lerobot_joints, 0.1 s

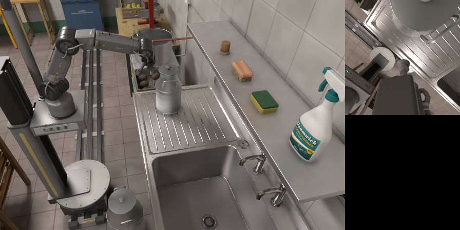R joints 31 25 27 83 9 67 -66, 589 -40 1212, 17 31 -94, 83 -55 -3, 40. Torso joints 578. Camera 429 -1205 1992, 17 71 -68, 98 -22 2
{"j1.pos": 31.1, "j2.pos": 24.6, "j3.pos": 26.8, "j4.pos": 83.3, "j5.pos": 9.0, "j6.pos": 67.2, "j7.pos": -66.3, "grip.pos": 100, "t1.pos": 578.2}

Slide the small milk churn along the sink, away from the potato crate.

{"j1.pos": 33.4, "j2.pos": 24.0, "j3.pos": 26.2, "j4.pos": 86.2, "j5.pos": 13.6, "j6.pos": 65.9, "j7.pos": -62.6, "grip.pos": 100, "t1.pos": 578.2}
